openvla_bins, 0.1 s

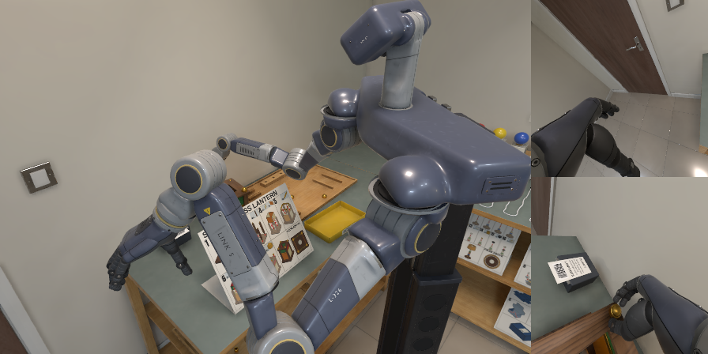R -252 39 1475, 5 87 50, -96 -9 26, 28, tips 15 25 125, 24 68 126, 7 68 125, -10 41 64, -22 40 56. L -205 175 637, 5 87 49, 100 -7 3, 96, tips 15 12 123, 21 -106 124, 4 -106 125, -13 -107 122, -28 -104 102. Base. Camera 963, -4 -87 -49

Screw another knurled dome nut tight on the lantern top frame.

128 128 128 127 110 118 73 128 128 128 128 128 128 128 128 128 128 128 128 128 128 128 128 128 128 128 128 128 255 128 128 128 128 128 128 128 128 128 128 128 128 128 128 128 128 128 128
